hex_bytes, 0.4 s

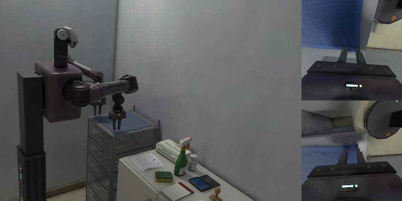R -157 803 1799, 1 100 0, -81 1 -59, 26. L -330 803 2035, 0 100 0, -81 0 -59, 26. Camera 916, 3 31 95, 100 -9 0

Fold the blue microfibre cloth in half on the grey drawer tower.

8197FA800800800800C3D80080A7F5800800800C27
